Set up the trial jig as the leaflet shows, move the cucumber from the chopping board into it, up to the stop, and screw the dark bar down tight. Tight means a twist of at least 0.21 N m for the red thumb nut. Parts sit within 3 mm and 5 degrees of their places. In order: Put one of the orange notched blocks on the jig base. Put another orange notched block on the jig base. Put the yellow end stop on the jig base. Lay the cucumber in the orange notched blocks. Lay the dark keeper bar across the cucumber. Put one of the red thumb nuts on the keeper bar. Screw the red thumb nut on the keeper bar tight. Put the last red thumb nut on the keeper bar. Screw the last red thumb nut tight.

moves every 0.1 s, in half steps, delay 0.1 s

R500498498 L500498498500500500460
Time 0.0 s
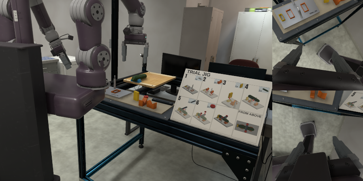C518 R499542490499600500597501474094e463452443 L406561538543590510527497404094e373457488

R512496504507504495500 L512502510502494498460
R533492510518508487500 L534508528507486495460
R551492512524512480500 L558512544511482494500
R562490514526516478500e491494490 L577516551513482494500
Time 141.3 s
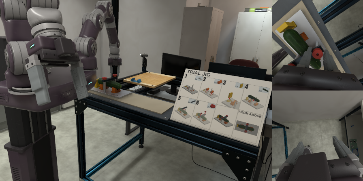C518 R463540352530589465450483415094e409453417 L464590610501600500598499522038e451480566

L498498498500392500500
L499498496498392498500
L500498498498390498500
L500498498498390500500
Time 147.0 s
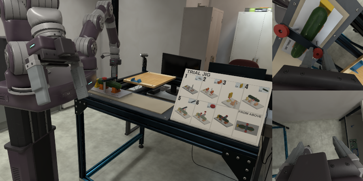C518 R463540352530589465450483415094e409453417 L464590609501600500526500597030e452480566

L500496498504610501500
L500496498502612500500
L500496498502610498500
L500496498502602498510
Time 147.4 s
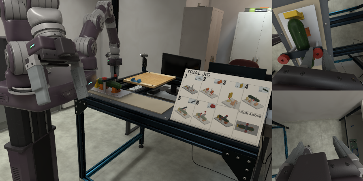C518 R463540352530589465450483415094e409453417 L464590609500600500584500555030e452480566

L500496498502564498508
L500498498
hold
L498498498500492500500
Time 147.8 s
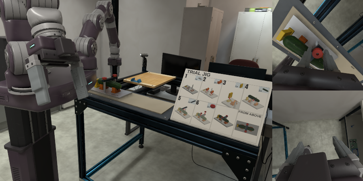C518 R463540352530589465450483415094e409453417 L464590609501600500600499499038e452480566

L498498498500454500500
L500498498500412500500
L500498498498394500500
L500498498498390500500
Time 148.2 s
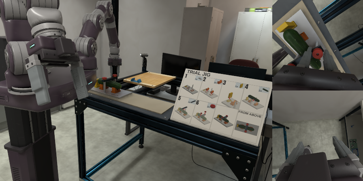C518 R463540352530589465450483415094e409453417 L464590610501600500598499522038e452480566

L498498498498390500500
L500498498498390500500
L501498496498390500500
L499498496498390500500
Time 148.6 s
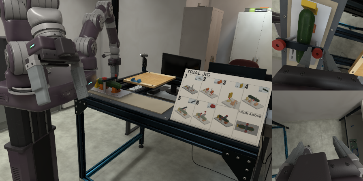C518 R463540352530589465450483415094e409453417 L464590610501600500541499591038e452480566

L499498496498392500500
L500498498498390500500
L500498498498390500500
L500498498498390500500
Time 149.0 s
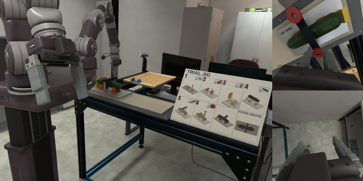C518 R463540352530589465450483415094e409453417 L464590610501600500460500592038e452480566

L500498498498392500500
L500498498498392500500
L498498498500390498500
L498498498500390498500
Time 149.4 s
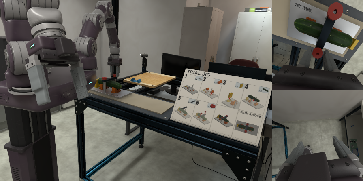C518 R463540352530589465450483415094e409453417 L464590610501600500406501533038e452480566

L501498496498390500500
L500498498498390500500
L500498498498390500500
L500498498498390498500
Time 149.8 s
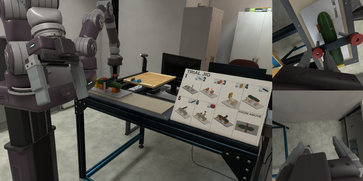C518 R463540352530589465450483415094e409453417 L464590610501600501412501452038e452480566

L500498498498392498500
L498498498498390500500
L498498498498390500500
Re500500500 L500498498500390500500e501494504
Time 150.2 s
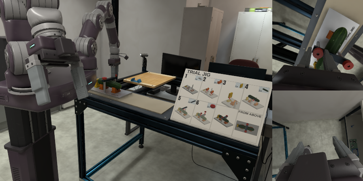C518 R463540352530589465450483415094e409453417 L464590610501600500476501403038e451480566

L500498498500390500500
L501498496498390500500
L500498498498390500500
L500498498500398500500
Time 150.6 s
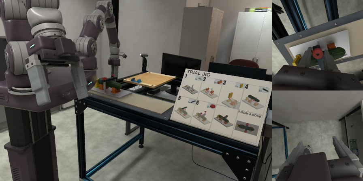C518 R464540352530589465450483415094e409453417 L464590610501600500555500416038e452479566

L498498498500436500500
hold
hold
L500498498500500500500
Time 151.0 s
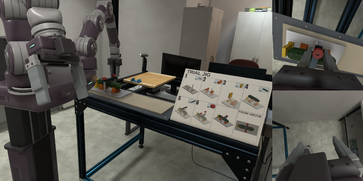C518 R463540352530589465450483415094e409453417 L464590610501600501588500452038e452479566

hold
L500498498500500500482
hold
L501498496
hold
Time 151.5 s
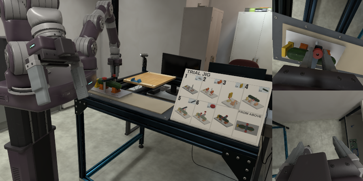C518 R464540352530589465450483415094e409453417 L464590610501600500588499452030e452480567

L499498496502508500500
L499498496502544500500
L499498496502582500500
L499498496502598500500
L498498498502602502500
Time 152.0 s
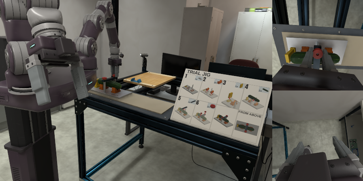C518 R464540352530589465450483415094e409453417 L464590610501600501568500427030e452479566

L498498498502604502500
L498498498502604500500
L498498498502602500500
L498498498504602501500
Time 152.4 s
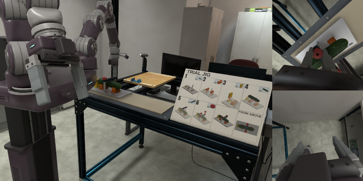C518 R464540352530589465450483415094e409453417 L464590609501600500498500400030e452480566

L498498498504602501500
L498496498502604500500
L498496500502604500500
L500496500504604501500
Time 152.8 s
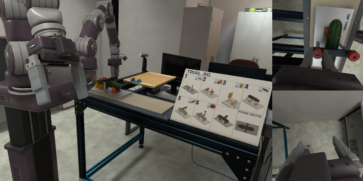C518 R464540352530589465450483415094e409453417 L464590609501600500429501430030e452480566

L500496500504602501500
L500496500502602500500
L500496500502604500500
L500496500502602500500
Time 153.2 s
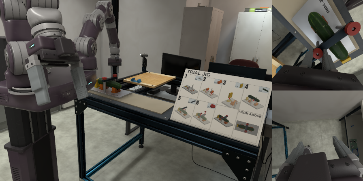C518 R463540352530589465450483415094e409453417 L464590609501600500400501500030e452480566

L500496500504602501500
L500496500504604501500
L500496500502604500500
L500496498502604500500
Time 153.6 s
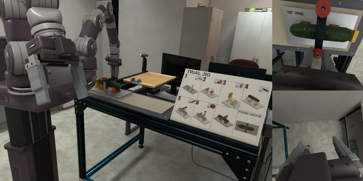C518 R463540352530589465450483415094e409453417 L464590609501600500429500570030e452480566

L502496498504602501500
L502496498504602501500
L502496498504602501500
L502496498504602501500
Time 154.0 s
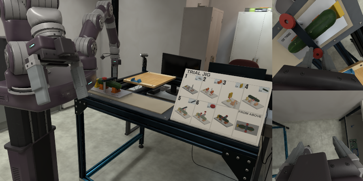C518 R463540352530589465450483415094e409453417 L464590609501600500498500600030e452480566

L500496498504604501500
L500496498502604500500
L500496498502602500500
L500496498504596501500
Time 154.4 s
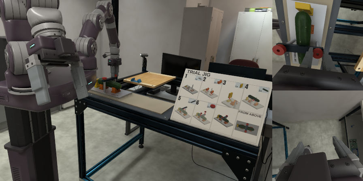C518 R463540352530589465450483415094e409453417 L464590609501600500562500579030e452480566

L500496498502562500500
hold
L500496498500504498500
hold
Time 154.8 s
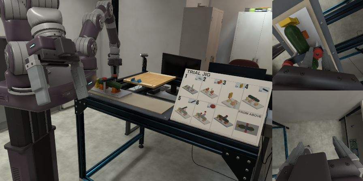C518 R463540352530589465450483415094e409453417 L464590610500600501594500535029e452480566

hold
L500496498502526498500
L500496498502548498500
L500496498500536500500
